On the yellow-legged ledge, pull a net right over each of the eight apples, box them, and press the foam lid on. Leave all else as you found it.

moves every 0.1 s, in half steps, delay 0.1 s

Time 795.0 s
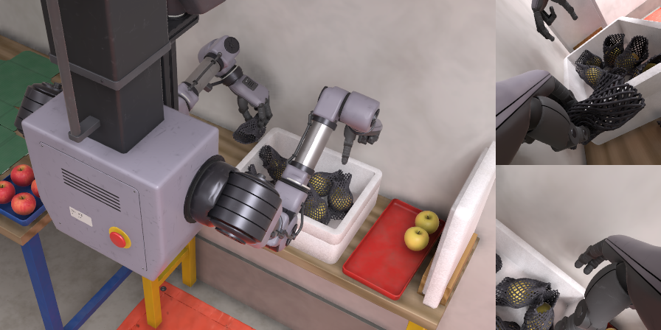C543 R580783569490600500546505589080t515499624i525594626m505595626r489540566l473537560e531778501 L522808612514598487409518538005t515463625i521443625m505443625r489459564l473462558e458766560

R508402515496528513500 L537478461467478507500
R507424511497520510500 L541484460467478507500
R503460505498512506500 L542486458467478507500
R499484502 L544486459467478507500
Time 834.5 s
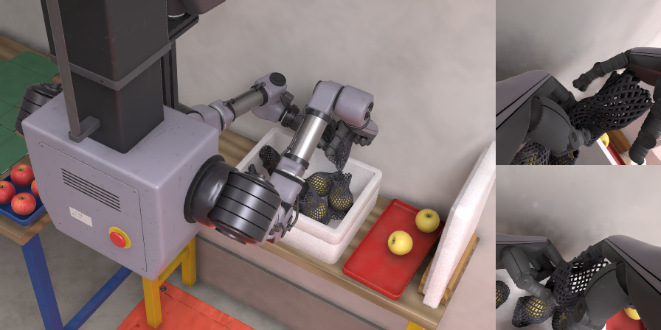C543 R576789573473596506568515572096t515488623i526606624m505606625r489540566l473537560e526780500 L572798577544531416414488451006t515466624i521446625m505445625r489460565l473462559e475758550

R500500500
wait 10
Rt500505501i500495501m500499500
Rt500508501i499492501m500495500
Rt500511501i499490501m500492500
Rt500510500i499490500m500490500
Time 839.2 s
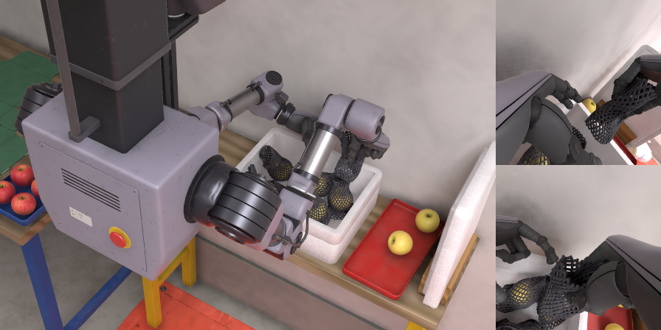C543 R585791559477597506572513568004t515537625i521556626m505555625r489541564l473537558e533786490 L565801579537542417410495457082t515502624i525405626m505405626r489460566l473462559e473762550

R577512425493522483500 L441514509535522496500
R579522432493520483500r500500501 L441514507534522498500
R581530435493520483500 L441512509534522498500
R577542438493520483500 L441510507534522498500
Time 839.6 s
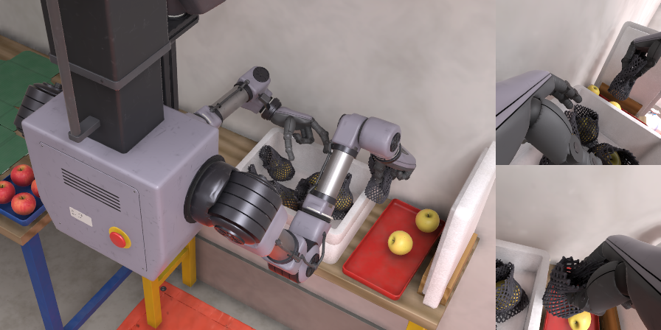C543 R602794544489599504582507557004t515537625i521555626m505555625r489541565l473537558e542789477 L553804581526561425404506472082t515502624i525405626m505405626r489460566l473462559e468769547

R573550439493520483500 L441508509534522498500
R556552452494516486500 L439504509534522498500
R537546467497514491500 L441502507534522498500
R517532484498508493500 L439498507534522498500
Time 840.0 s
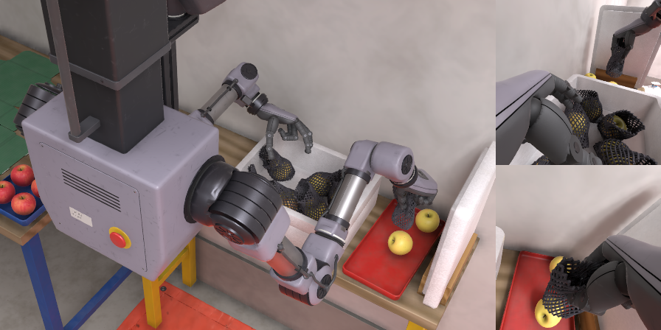C543 R614804534499600500589501546004t514537625i521555626m505555625r489541565l473537558e546791467 L540806583517578439402513489082t515502624i525405626m505405626r489460566l473462559e464775544

L441496507534522500500
R500502500 L441498509534522500500
L441500509534522500500
L439504507534522500500
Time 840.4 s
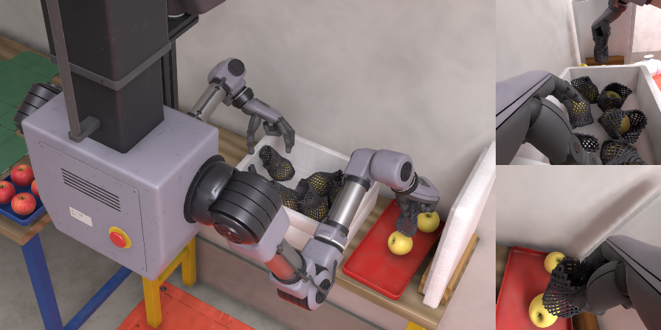C543 R615806533500600500589500545004t514537625i521555626m505555625r489541565l473537558e545792466 L527806586510590458401515507082t515502624i525405626m505405626r489460566l473462559e460779541

L438508506534520500500
L438510504534520500500
L436508504534522500500
L436504505534522498500
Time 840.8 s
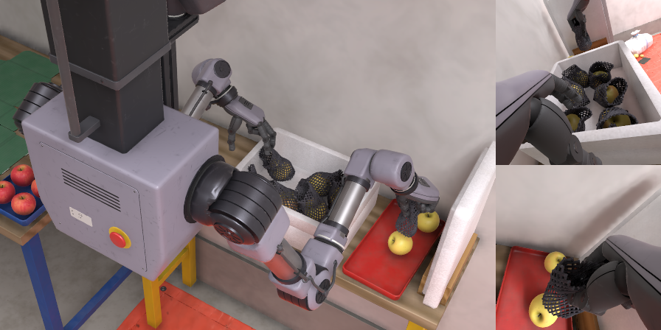C543 R615806533500600500589500545004t514537625i521555626m505555625r489541565l473537558e545792466 L514808587507598480404512525082t515502624i525405626m505405626r489460566l473462559e455785537

L433502509535522496500
L433504509533522495500
L434508509531524495500
L443524508531524495500
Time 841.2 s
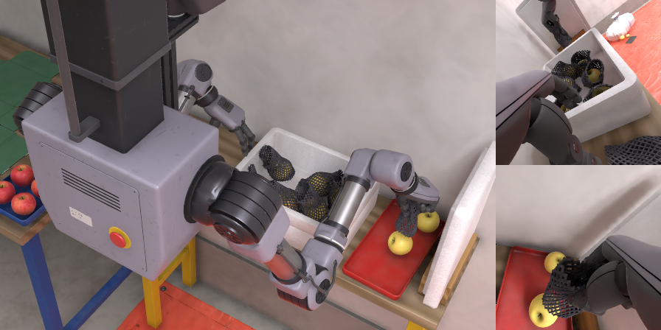C543 R615806533500600500589500545004t514537625i521555626m505555625r489541565l473537558e545792466 L501809590509600503410507542082t515502624i525405626m505405626r489460566l473462559e446790534

L451544504531524495500
R500500500 L467552498526520497500
L480548496520514498500
L494530498511508497500
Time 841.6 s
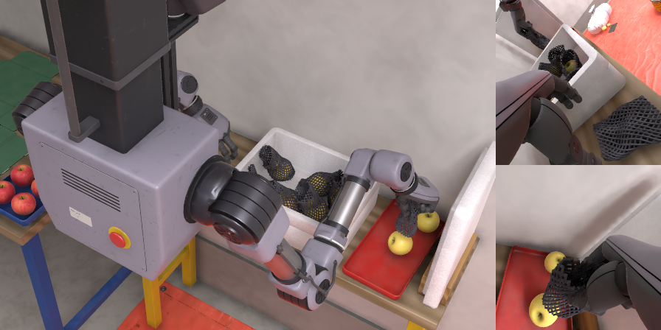C543 R615806533500600500589500545004t514537625i521555626m505555625r489541565l473537558e545792466 L493818591514597520417501555082t515502624i525405626m505405626r489460566l473462559e439794528

L498512499504504499500
hold
hold
R498510501
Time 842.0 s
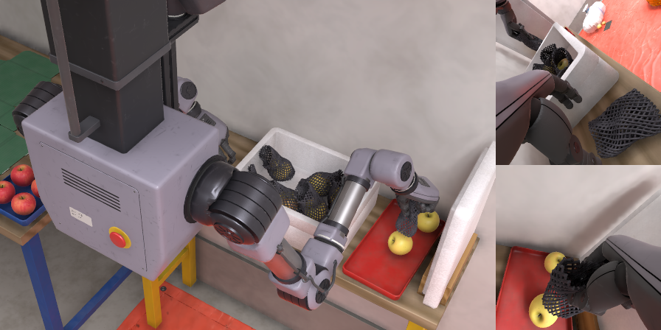C543 R615806533500600500589500545004t514537625i521555626m505555625r489541565l473537558e545792466 L493819591515597521418500557082t515502624i525405626m505405626r489460566l473462559e438795528

R495522503
R493534502
R496538501
R498536499
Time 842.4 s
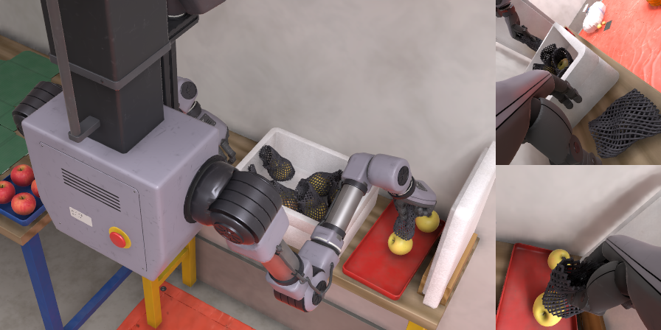C543 R614812534500600500589500545004t514537625i521555626m505555625r489541565l473537558e542793465 L493819591515597521418500557082t515502624i525405626m505405626r489460566l473462559e438795528

R500534500
R501532498
R500532494
R503528490
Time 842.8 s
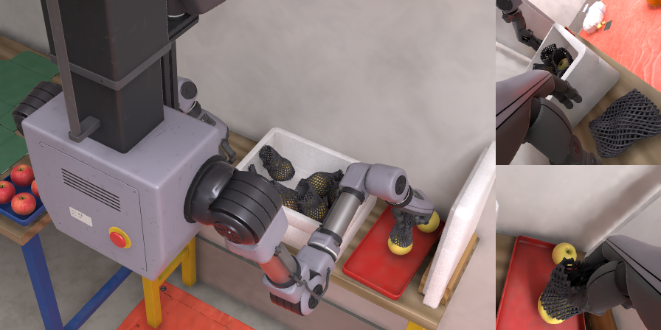C543 R614819533500600500589500545004t514537625i521555626m505555625r489541565l473537558e541794463 L493819591515597521418500557082t515502624i525405626m505405626r489460566l473462559e438795528

R504526489
R502524494
R498522499
R496516505 L500500500
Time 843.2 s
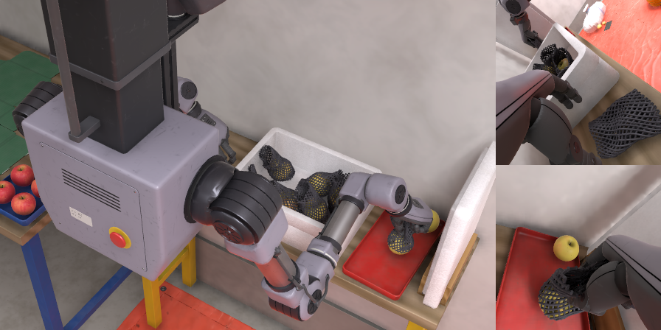C543 R614824532500600500589500545004t514537625i521555626m505555625r489541565l473537558e540795461 L493819591515597521418500557082t515502624i525405626m505405626r489460566l473462559e438795528

R496512507
hold
hold
hold
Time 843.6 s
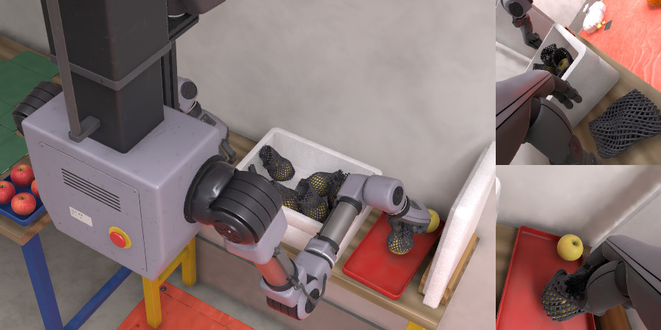C543 R614825533500600500589500545004t514537625i521555626m505555625r489541565l473537558e539795462 L493819591515597521418500557082t515502624i525405626m505405626r489460566l473462559e438795528

R500504500
R500508500t501497500i500504501m500505501l500500501
R499510502t501487500i501515501m500515501r500500501
R498516501t501481500i502518500m500521501l500500501
R498520499t500482500i502519499m500519500l500500501
R499522498t500489499i501514498m500513499
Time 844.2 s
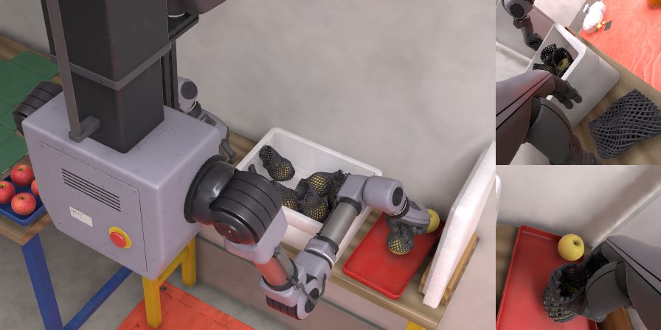C543 R614826533500600500589500545027t515526625i522567626m505568626r489541565l473537559e539795462 L493819591515597521418500557082t515502624i525405626m505405626r489460566l473462559e438795528

R501522498t500496499i501510498m500507499
R500520500i500501500m500501500
R500518500t500501500m500497500
R500520500t500503500i500499501m500500501
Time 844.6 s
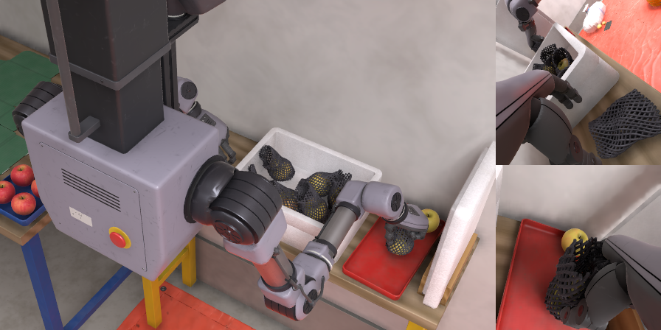C543 R614831533501600500589500545052t515514624i524581625m505581625r489541566l473537559e538795462 L493819591515597521418500557082t515502624i525405626m505405626r489460566l473462559e438795528

R499526498t500508500i500498500m500499500r500500499l500500499
R499528498r500500497l500500498
R499526498l500500497
R499524498r500500497
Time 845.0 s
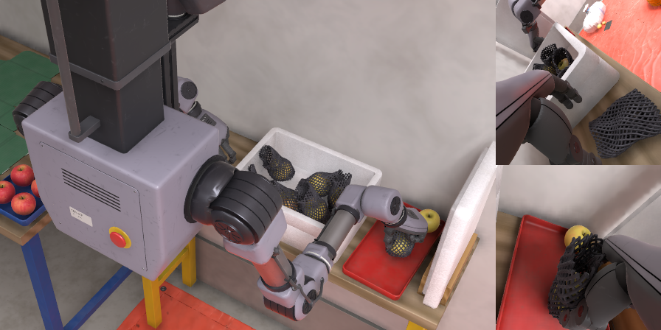C543 R614835533501600500589499545057t515511625i524583625m505583626r489541564l473537558e538795462 L493819591515597521418500557082t515502624i525405626m505405626r489460566l473462559e438795528

R499522498l500501498
R499518498r500500498
Rl500501499
hold
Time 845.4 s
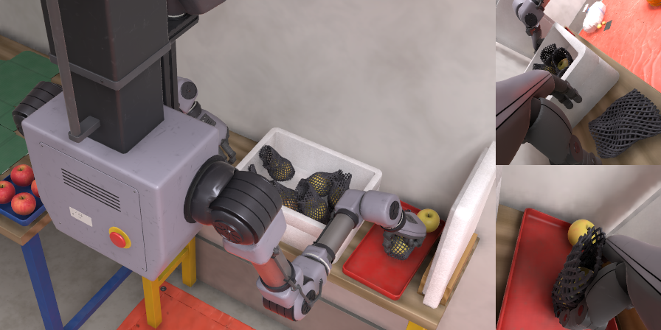C543 R614838533500600500589500545056t515512625i524583625m505583626r489541561l473538556e537796462 L493819591515597521418500557082t515502624i525405626m505405626r489460566l473462559e438795528

hold
hold
R500498500t501508499i500497500m500497499
R500496500t500502500i500500501m500501500r500500502l500499502
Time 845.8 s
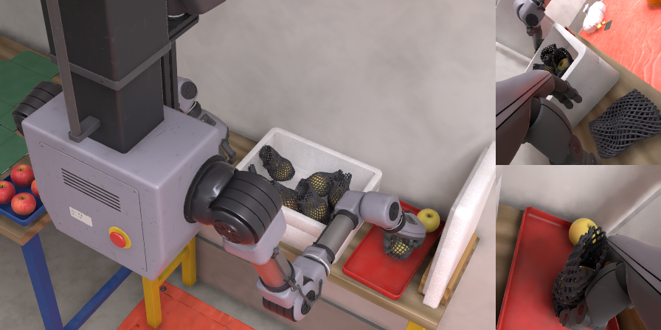C543 R614838533500600500589500545056t515512625i524583625m505583626r489541561l473539555e537796461 L493819591515597521418500557082t515502624i525405626m505405626r489460566l473462559e438795528

R500488500t500495500i500504500m500504500r500499505l500499504
R500478500t500493500i500504500m500505500
R502468501t500493500i500503500r500500503
R502464501i500502500
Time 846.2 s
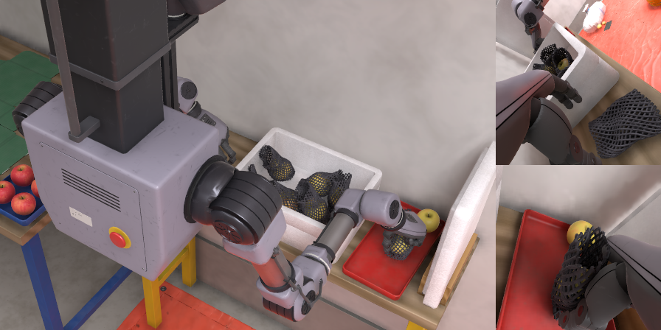C543 R614835533500600500589500545066t515507625i524588625m505587625r489540565l473538559e538796461 L493819591515597521418500557082t515502624i525405626m505405626r489460566l473462559e438795528

R500468500t500499500
R500474500i500500499
R500486500t500503500i500499500m500498500
Rt500504500i500498500m500497500r500500498l500500498
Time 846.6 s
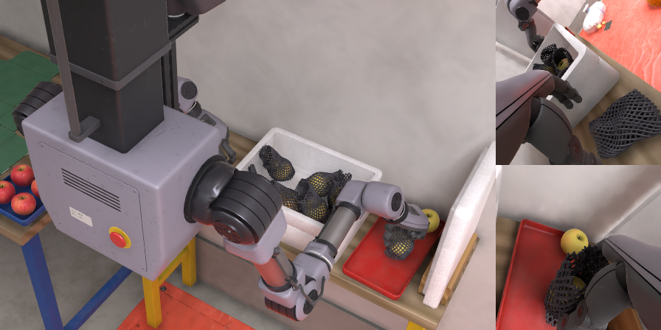C543 R614829533500600500589500545069t515505625i524588625m505588625r489540566l473538559e539795462 L493819591515597521418500557082t515502624i525405626m505405626r489460566l473462559e438795528

Rr500500497
Ri500498500m500498500r500500497l500500497
Rt500503500i500497500m500497500
R499502502t500506500i500496500m500496500r500501497l500501498
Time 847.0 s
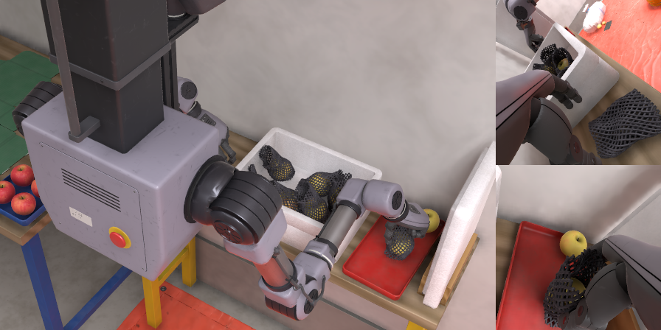C543 R614829533500600500589500545062t515509625i524586625m505585625r489540563l473538556e539795462 L493819591515597521418500557082t515502624i525405626m505405626r489460566l473462559e438795528

R499504504t501506499i500496500m500496499r500500497l500501498
R496506505t501506499i500496500m500496499r500500497l500501498
R496508505t500506500i500495500m500495500r500501498l500501498
R497512503t500505500i500495500m500495500r500501498l500501498
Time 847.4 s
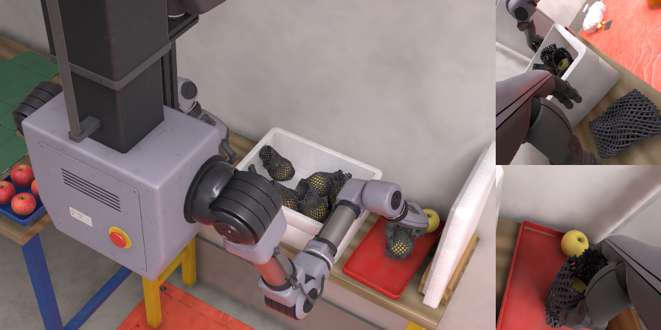C543 R613830534500600500589500545049t515516624i524580625m505580625r488541559l473539554e538795462 L493819591515597521418500557082t515502624i525405626m505405626r489460566l473462559e438795528

R500516500t500505500i500496500m500495500
R499520498t500506500i500496500r500501499
R499524498m500495500
R497528497t500507499
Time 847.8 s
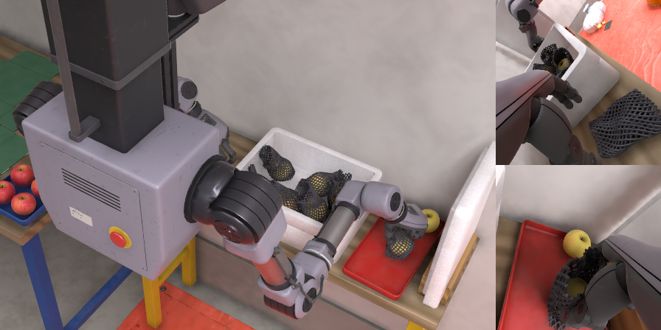C543 R614831534501600500589499545049t516515625i523578625m505579625r488542558l472540552e538795463 L493819591515597521418500557082t515502624i525405626m505405626r489460566l473462559e438795528

R497530497
R495530494
R495526494m500493499
hold
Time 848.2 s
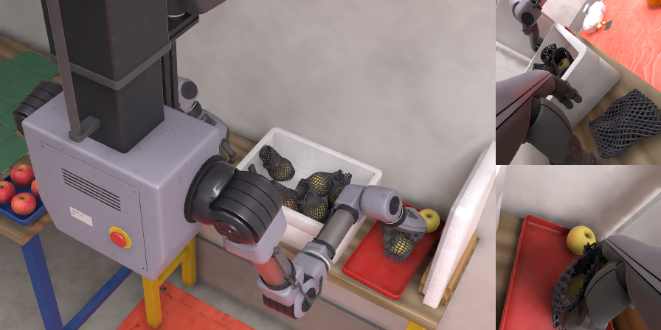C543 R614835534501600500589499545055t515511624i523579626m505580626r488542558l472540552e537795463 L493819591515597521418500557082t515502624i525405626m505405626r489460566l473462559e438795528

hold
hold
hold
Rt500514499i500494499
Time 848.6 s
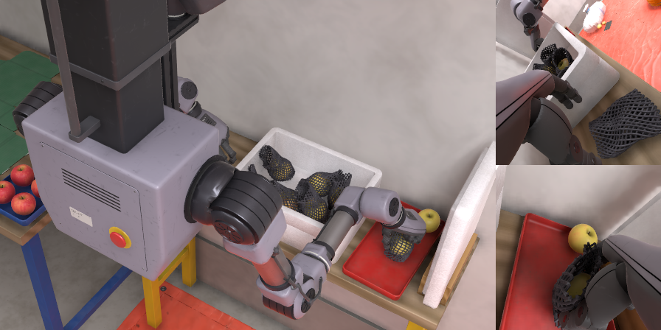C543 R614836534501600500589499545055t515510624i523580626m505580626r488542558l472540552e537795463 L493819591515597521418500557082t515502624i525405626m505405626r489460566l473462559e438795528

Rt501516498i499493499m500491498r500500499l500500499
hold
R499502498t501516499
R499496498r500501499l500501499
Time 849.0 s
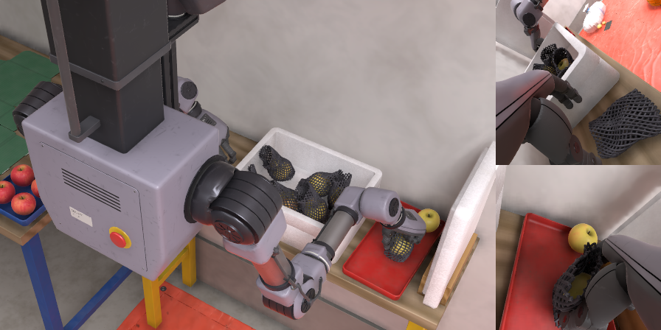C543 R613836534501600500589499545054t515511624i523579625m505580625r488542557l472540552e537795463 L493819591515597521418500557082t515502624i525405626m505405626r489460566l473462559e438795528

R499486498
R499468498
R500450500
R502430501
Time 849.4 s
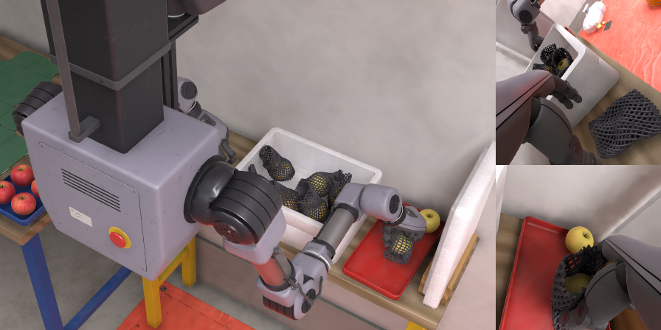C543 R613832534500600500589500545053t515511624i523579625m505580625r488543556l472541551e537795462 L493819591515597521418500557082t515502624i525405626m505405626r489460566l473462559e438795528

R499420502499498502500
R493418502499488502500
R484420504498476499500
R473430506498466499500
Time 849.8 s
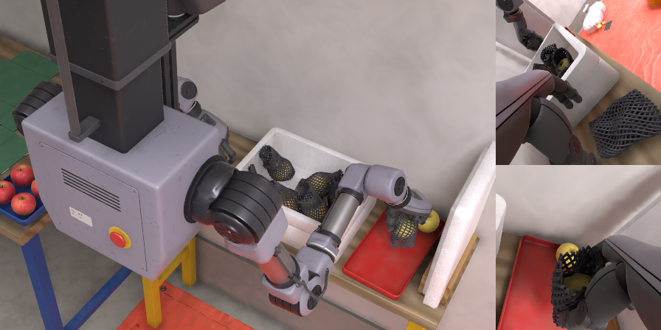C543 R612814534500600500585500552053t515511624i523579625m505580625r488543556l472541551e541794463 L493819591515597521418500557082t515502624i525405626m505405626r489460566l473462559e438795528

R464442510498460499500
R455452509498458501500
R453458509498460501500
R451462510499460502500
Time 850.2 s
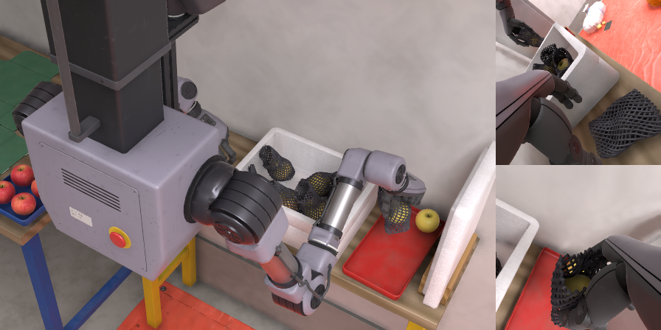C543 R603803536501600498568501574052t515512625i523578625m505580625r488543556l472541551e542793464 L493819591515597521418500557082t515502624i525405626m505405626r489460566l473462559e438795528

R449464510499458502500 L500502500
R448468507499458502500 L502514501500502500500
R448468507499458502500 L504530499500506500500
R448476507499460502500 L504544499500508500500
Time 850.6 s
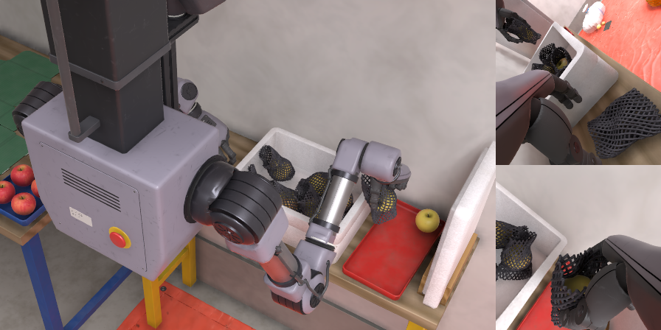C543 R594797538501600498546501589051t515513625i523578625m505580625r488543556l472541551e542793464 L494821591515597521418500558082t515502624i525405626m505405626r489460566l473462559e438795527

R448482507499460502500t500512498i500496500m500493499 L505550497500506500500
R446490506499460502500t500506499i500496500m500495500 L502546499
R444494506501460502500t499493501i500502500m500503501r500498508l501498506 L502540499
R444500506501462502500 L500534500
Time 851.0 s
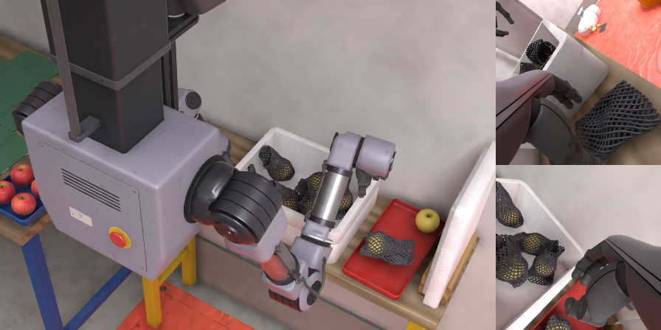C543 R582793539501600499516501599029t515527623i523571625m505570624r488543558l472540552e539794466 L495832591515597520420500560082t515502624i525405626m505405626r489460566l473462559e438795527

R465502504499474502500m500504501l500499506 L500522500
Ri500501501r500499504l500499504
R500500500
Rr500499502
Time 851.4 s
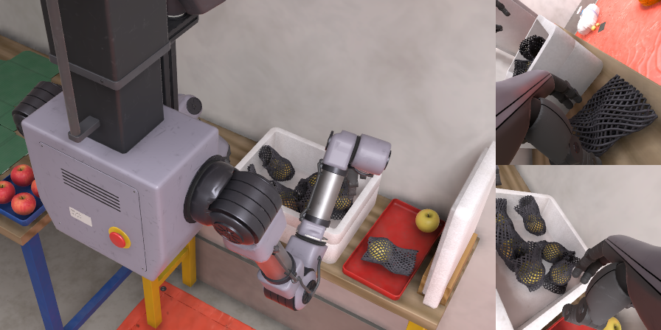C543 R577794540501600498504502600040t515519624i523575626m505574625r489541566l473538559e538794467 L495834591516597520420500560082t515502624i525405626m505405626r489460566l473462559e438795526

L498500499500502500500
hold
hold
R508506494500508500500m500501500
